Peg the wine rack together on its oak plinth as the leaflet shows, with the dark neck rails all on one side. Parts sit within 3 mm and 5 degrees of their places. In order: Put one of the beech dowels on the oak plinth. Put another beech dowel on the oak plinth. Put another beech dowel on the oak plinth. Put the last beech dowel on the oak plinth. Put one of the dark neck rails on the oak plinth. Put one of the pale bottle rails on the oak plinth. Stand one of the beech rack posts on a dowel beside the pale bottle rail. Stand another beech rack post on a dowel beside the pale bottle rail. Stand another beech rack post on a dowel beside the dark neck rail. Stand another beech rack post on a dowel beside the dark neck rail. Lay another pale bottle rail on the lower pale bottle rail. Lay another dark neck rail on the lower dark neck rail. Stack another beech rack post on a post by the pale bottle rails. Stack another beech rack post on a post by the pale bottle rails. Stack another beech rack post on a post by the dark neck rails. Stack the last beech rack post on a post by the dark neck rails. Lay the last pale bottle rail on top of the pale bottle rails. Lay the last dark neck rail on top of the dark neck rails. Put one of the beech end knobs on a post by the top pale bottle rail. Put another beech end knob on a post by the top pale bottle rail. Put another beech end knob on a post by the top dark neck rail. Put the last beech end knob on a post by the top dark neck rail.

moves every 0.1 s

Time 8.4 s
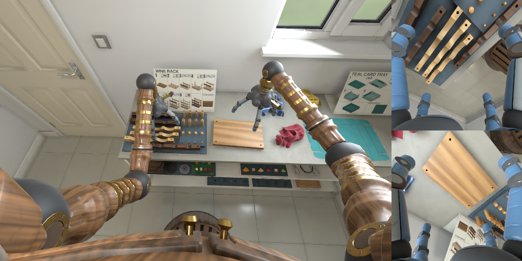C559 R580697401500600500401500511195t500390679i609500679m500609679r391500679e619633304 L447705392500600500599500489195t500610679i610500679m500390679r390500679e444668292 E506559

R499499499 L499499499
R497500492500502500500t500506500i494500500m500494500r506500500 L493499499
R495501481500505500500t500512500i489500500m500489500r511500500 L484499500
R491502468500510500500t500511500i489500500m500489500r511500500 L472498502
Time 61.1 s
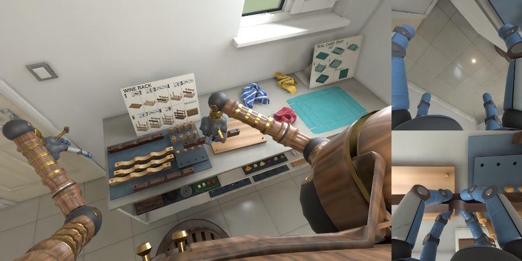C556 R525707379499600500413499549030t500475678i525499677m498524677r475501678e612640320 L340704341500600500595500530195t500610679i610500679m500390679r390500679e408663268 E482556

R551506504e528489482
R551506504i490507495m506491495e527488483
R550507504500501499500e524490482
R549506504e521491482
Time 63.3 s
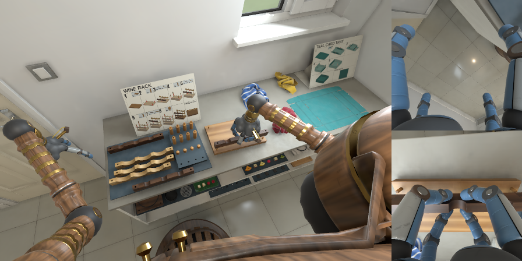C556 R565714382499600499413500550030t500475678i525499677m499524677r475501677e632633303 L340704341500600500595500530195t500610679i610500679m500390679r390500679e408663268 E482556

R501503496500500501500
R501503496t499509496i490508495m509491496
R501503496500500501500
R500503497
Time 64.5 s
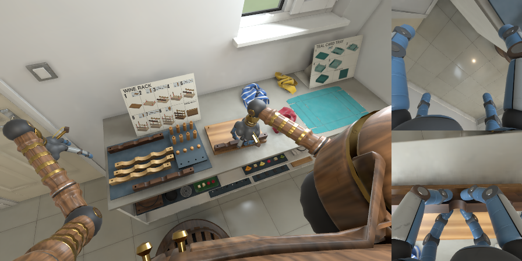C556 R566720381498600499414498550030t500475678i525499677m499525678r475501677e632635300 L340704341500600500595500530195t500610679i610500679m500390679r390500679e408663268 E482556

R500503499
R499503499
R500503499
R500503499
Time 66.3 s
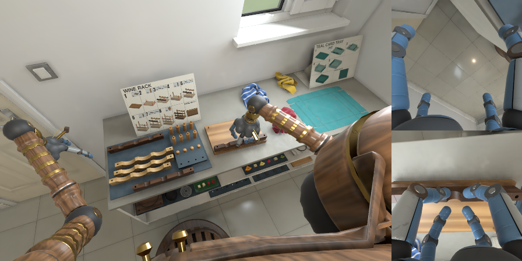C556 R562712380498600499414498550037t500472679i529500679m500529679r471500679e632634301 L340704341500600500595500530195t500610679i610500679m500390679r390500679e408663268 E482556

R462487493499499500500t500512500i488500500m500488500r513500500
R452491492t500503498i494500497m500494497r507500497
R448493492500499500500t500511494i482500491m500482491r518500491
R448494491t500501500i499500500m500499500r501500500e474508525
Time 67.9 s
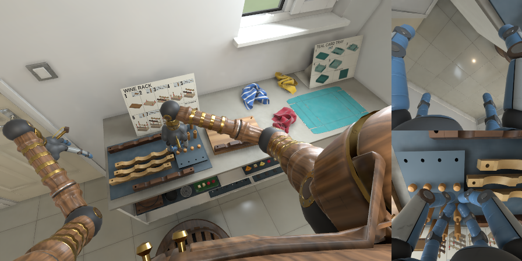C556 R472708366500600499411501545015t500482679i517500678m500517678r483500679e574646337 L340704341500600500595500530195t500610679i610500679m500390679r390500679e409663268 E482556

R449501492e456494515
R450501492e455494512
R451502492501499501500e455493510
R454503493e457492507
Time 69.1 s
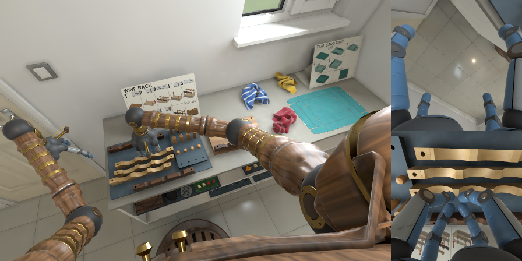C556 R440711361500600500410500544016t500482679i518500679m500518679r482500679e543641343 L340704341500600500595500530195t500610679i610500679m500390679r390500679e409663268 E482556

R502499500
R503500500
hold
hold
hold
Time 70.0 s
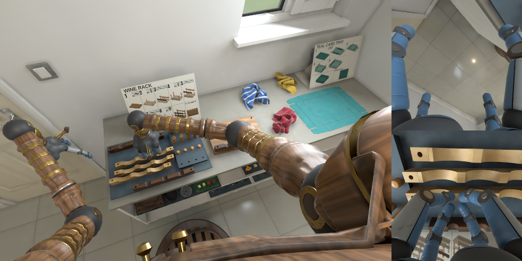C556 R441717362501600499410501544016t500482679i518500679m500518679r482500679e543643341 L340704341500600500595500530195t500610679i610500679m500390679r390500679e409663268 E482556

R497509498
R493502497
R488501496
R484501497m500501500
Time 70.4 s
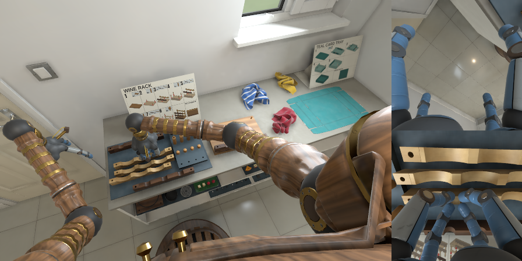C556 R437720361501600500410501544016t500481679i518500679m500518679r481499679e539643341 L340704341500600500595500530195t500610679i610500679m500390679r390500679e409663268 E482556

R481501498r501501500
R481501498e479492503
R484501497t500501500e483493503
R489500498t500498500i503500500m500504500r497502500
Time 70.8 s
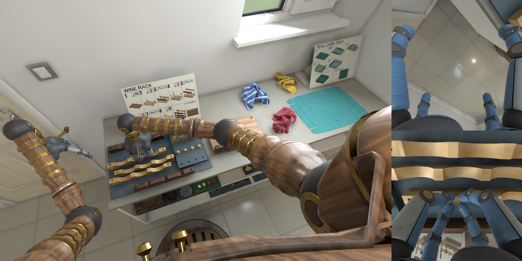C556 R430720361501600500410501544017t500481679i518500679m500518679r481499679e531639342 L340704341500600500595500530195t500610679i610500679m500390679r390500679e409663268 E482556

R495495499t500491500i510500500m500509500r491502500
R499489498t500483500i517500500m500513500r483502500
R498482498t500487500i512500500r487500500
R494480497t500495500i506500500r494499500
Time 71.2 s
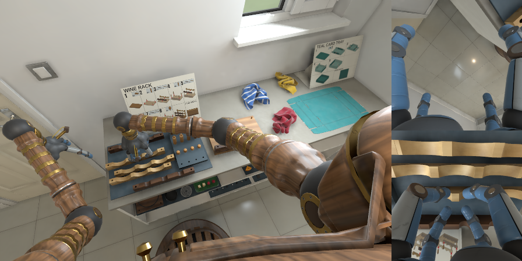C556 R427715360501600500410501544043t500467679i532500678m500530678r469501679e530638343 L340704341500600500595500530195t500610679i610500679m500390679r390500679e409663268 E482556

R487490494
R482501492
R482507491
R486507493
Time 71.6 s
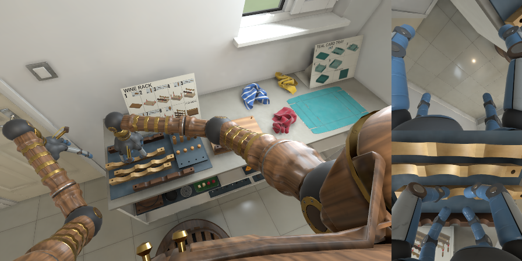C556 R420714357501600500410501544045t500467679i533500679m500532679r468500679e522636342 L340704341500600500595500530195t500610679i610500679m500390679r390500679e409663268 E482556

R493504496
hold
hold
hold
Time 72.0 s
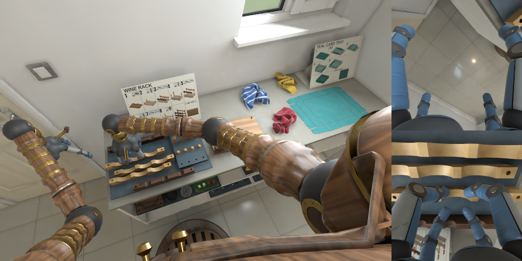C556 R418716356501600500410501544045t500467679i533500679m500532679r468500679e520636341 L341704341500600500595500530195t500610679i610500679m500390679r390500679e409663268 E482556

R502511500500499501500
R502522501e498502496
R502525500e496502495
R501522500t500503500i498500500m500498500r502500500e495503494
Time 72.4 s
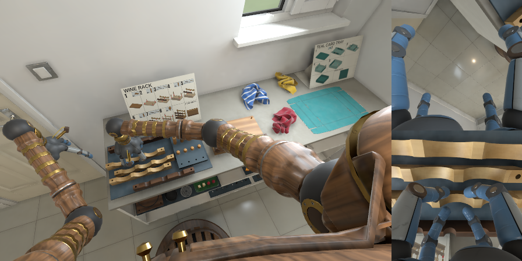C556 R418724357500600500410500543045t500467679i533500679m500532679r468500679e520637340 L340704341500600500595500530195t500610679i610500679m500390679r390500679e409663268 E482556

R502515499t500505500i496500500m500495500r504500500e496503496
R502505499t500505500r504500500e498501498
Rt500505500i496500500m500495500r505500500e499499499
Rt500501500i496500500m500499500r505500500
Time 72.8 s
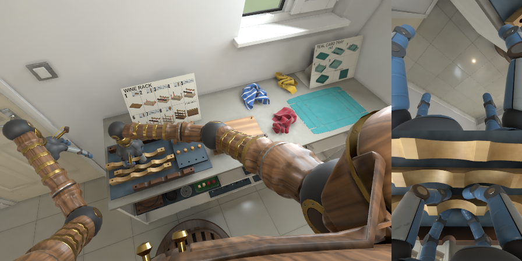C556 R418728357500600500410500543037t500472679i529500679m500528679r471500679e519638338 L341704341500600500595500530195t500610679i610500679m500390679r390500679e409663268 E482556

Rt500502499i499500499m500497499r502500499
R501498500t500506497i494500497m500492496r506499497
R501490500t500510495i489500494m501486493r511499494
R502479500t500510495i487501494m501486493r513499493
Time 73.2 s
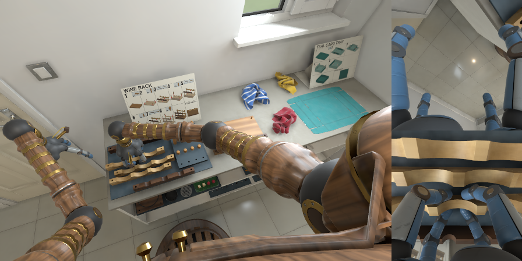C556 R418726357500600500410500543030t500475678i526499677m499525678r474502678e520638339 L341704341500600500595500530195t500610679i610500679m500390679r390500679e409663268 E482556

R507466502i489502495m502489495r512497494
R513456504m503490495e514491514
R524457510i491504496r510495495e522492516
R533464515i491505496m504491495r510494495e529495514
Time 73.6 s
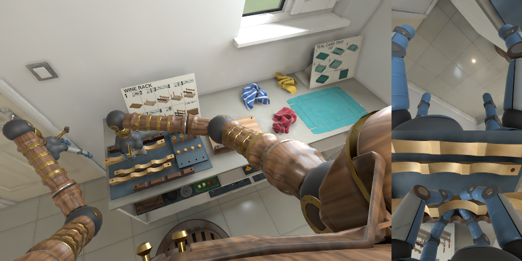C556 R424710359499600501410499543028t500476678i524498677m498523677r475503677e528636344 L341704341500600500595500530195t500610679i610500679m500390679r390500679e409663268 E482556

R540473518499501500500e533498511
R544479520e536500508
R547485521i491506496m505491496r511493495e537501505
R548489521e537500503
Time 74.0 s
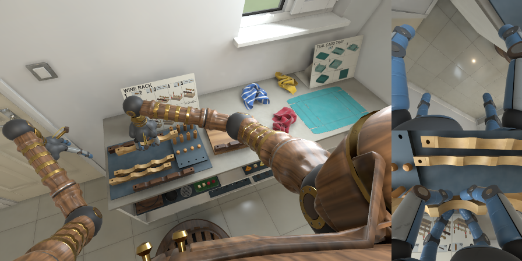C556 R442700368498600500410499544028t500476678i524498677m498523677r475502677e545637347 L340704341500600500595500530195t500610679i610500679m500390679r390500679e409663268 E482556

R548492521500501499500e536500502
R549495521m506490496r511492495e536501500
R549497522e535500498
R549498522499501499500i491507495m507490495r511491494e534499497
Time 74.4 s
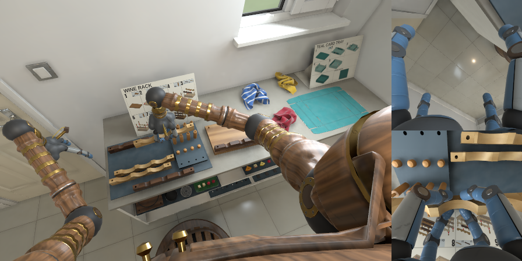C556 R463698378499600500410499545028t500476678i524498677m498523677r475502677e563638346 L340704341500600500595500530195t500610679i610500679m500390679r390500679e409663268 E482556

R549500522e533499496
R548501521500501499500e532498495
R548501521m507491495r511490494e531497495
R548502522e529497494
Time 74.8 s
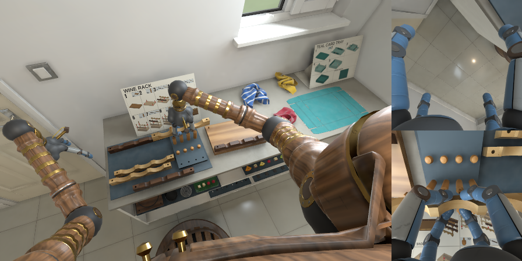C556 R481698386499600500411499546028t500476678i524498677m498523677r476502677e579638343 L340704341500600500595500530195t500610679i610500679m500390679r390500679e409663267 E482556

R547503521500501500500i491508496m508491496e527497494
R547503521e526496494
R548504521500501499500e524495494
R547504521e522494494
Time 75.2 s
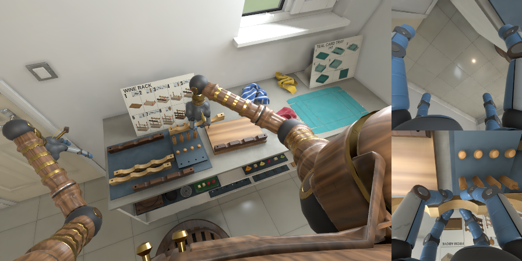C556 R505700398499600500412499547028t500475678i524498677m498523677r476502677e592637339 L340704341500600500595500530195t500610679i610500679m500390679r390500679e408663267 E482556

R547505521500501500500e521494494
R547505521e520494495
R547506521500501499500t499508496i491509495m509491495e518493496
R546506520e516493496
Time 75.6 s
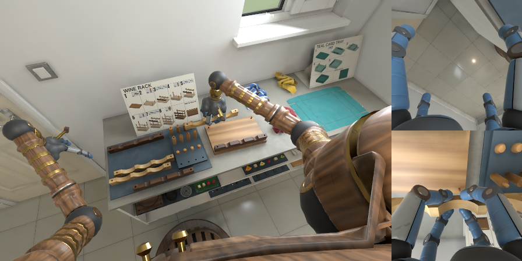C556 R526703408499600500412500548028t500476678i524499677m498523677r476502677e602634335 L340704341500600500595500530195t500610679i610500679m500390679r390500679e408663267 E482556

R546508520e514494496
R546510520501501500500e512494497
R544513519e510495498
R540516518e506496500
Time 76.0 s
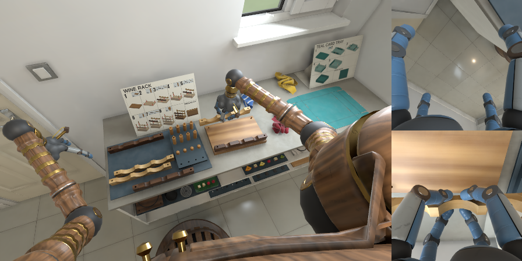C556 R546709417499600500413499549028t500476678i524499677m498523677r476502677e608632333 L340704341500600500595500530195t500610679i610500679m500390679r390500679e408663267 E482556

R528517512
R516515506500501499500
R505509501
hold
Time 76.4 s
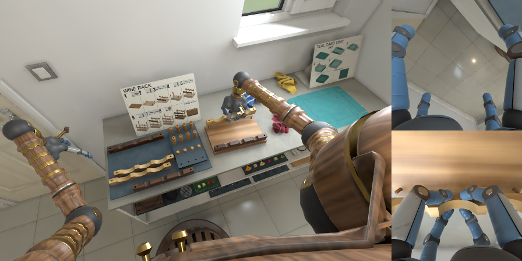C556 R555716421500600499413500549028t500476678i524499677m498523677r476502677e608632332 L340704341500600500595500530195t500610679i610500679m500390679r390500679e408663267 E482556

R499498498501500500500
hold
hold
R500501498
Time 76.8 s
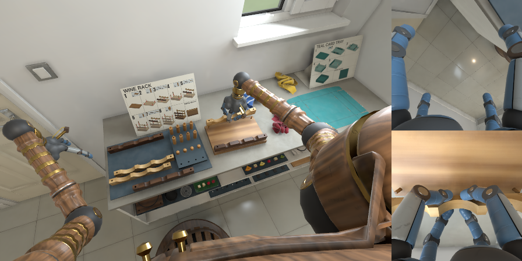C556 R555715421499600500413500549028t500476678i524499677m498523677r476502677e609632332 L340704341500600500595500530195t500610679i610500679m500390679r390500679e408663267 E482556

R500503497500501501500
R501503496
R501502495500501501500
R500503495500501501500
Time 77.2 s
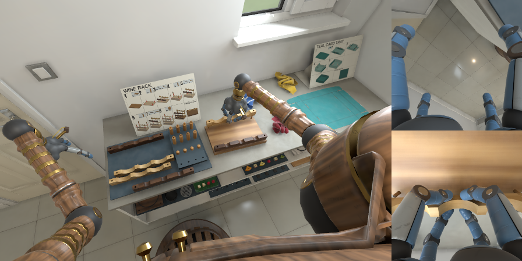C556 R555717420498600499414499550028t500476678i524499677m498523677r476502677e609634330 L340704341500600500595500530195t500610679i610500679m500390679r390500679e408663267 E482556

R500503496499501501500
R501503497
R500503498
R500503498
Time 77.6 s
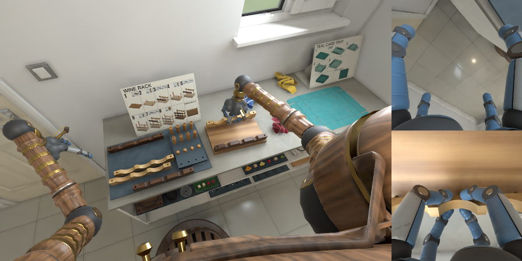C556 R555719419497600498414498551028t500476678i524499677m498523677r476502677e609635330 L340704341500600500595500530195t500610679i610500679m500390679r390500679e408663267 E482556

R500503498
R500503499
R500503499
R500503499
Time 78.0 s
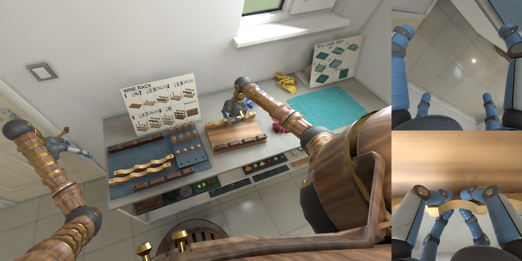C556 R555721419497600498414498551028t500476678i524499677m498523677r476502677e608635330 L340704341500600500595500530195t500610679i610500679m500390679r390500679e408663267 E482556

R499503499
R499503499t499508496m510491495
R500503499t499508496
R500503499t499508496r510490495
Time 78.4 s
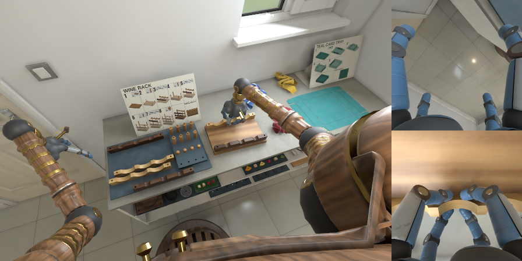C556 R555724419497600498414498551028t500476678i525499677m498524677r476502677e607636329 L340704341500600500595500530195t500610679i610500679m500390679r390500679e408663267 E482556

R500503498t499508496
Rt499508496
Rt499508496
Rt499508496
Rt499508496
Rt499506497i493504497m507493497r508493496
Rt500502499i498502499m502498499r503497499
Rt500499500i501500500m500501500r499500500
Rt500499500r499500500
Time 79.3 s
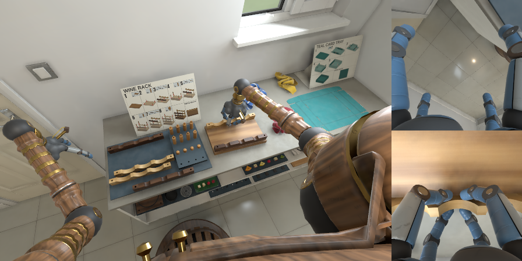C556 R556724419497600499414498551030t500475678i525498677m497524677r475503677e607636329 L340704341500600500595500530195t500610679i610500679m500390679r390500679e408663268 E482556

R500500499t500498500i502501500m501502500r498499500
Rt500498500i503501500m501502500r498499500
Rt500494500i506501500m502506500r494498500
Rt500492501i508502502m502507501r493498501
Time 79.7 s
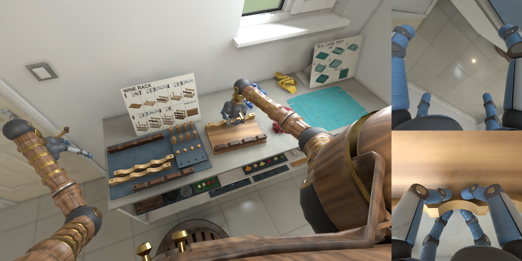C556 R555725419497600498414498551034t500473678i527498677m498527677r472502677e607636329 L340704341500600500595500530195t500610679i610500679m500390679r390500679e408663268 E482556

R500497498t500492501i506501502m502506501
R500492498t500494501i503501501m501504501r497499501
R500485499t500499501
R500478499t500501500e505491505
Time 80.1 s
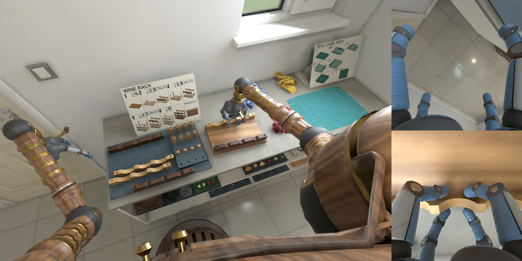C556 R555721419497600499414498551050t500463679i534500678m500533678r466500678e608636329 L340704341500600500595500530195t500610679i610500679m500390679r390500679e408663267 E482556

R498473499t500503500i498500501m500499501r502500501e506490506
R491473495t500506500i496500501m500496501r504500501e503493505
R482477490r505500500e499497504
R471481485500500500500t500505500i494500500m500494500r506500500e493500505
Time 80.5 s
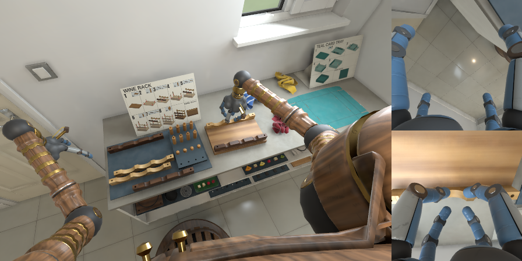C556 R553711418497600499414498551044t500468679i532500679m500532679r468500679e610633330 L340704341500600500595500530195t500610679i610500679m500390679r390500679e408663268 E482556

R461486481i497500499m500497499r503500499e488503506
R456490479500500499500t500507497i490500496m500490496r510500496e484505507
R456492478t500502500i497500500m500497500r503500500e482505508
R456494478500499499500t500504498i495500498m500495498r505500498e481505509
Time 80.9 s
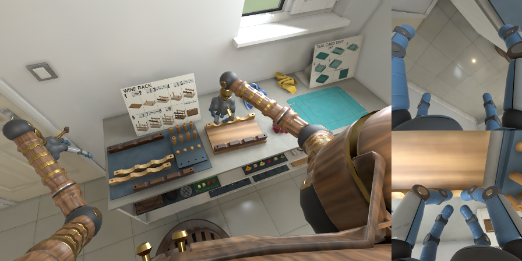C556 R533705409498600499414499552029t500475678i524500677m500523677r477500677e605635332 L340704341500600500595500530195t500610679i610500679m500390679r390500679e408663268 E482556

R456495479t500508496i488500494m500488494r512500494e479505510
R456495479t500501500i499500500m500499500r501500500e477505510
R457495479500500500500t500502500i496500499m500496499r504500499e476505510
R458496479t500504498i493500497m500493497r507500497e475505510
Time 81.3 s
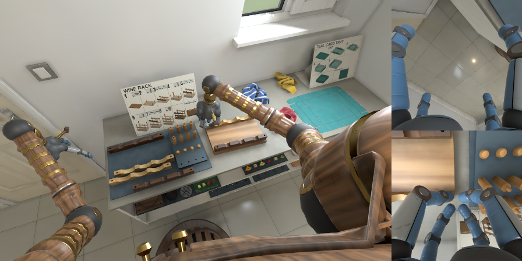C556 R514703400499600500414500551021t500478677i519500676m500519676r481500676e596638335 L340704341500600500595500530195t500610679i610500679m500390679r390500679e408663268 E482556

R460496480500499500500t500497502i506500503m500506503r493500503e475504510
R469496484i509500504e479502508
R479497489501500500500e485501506
R490499494t500498501
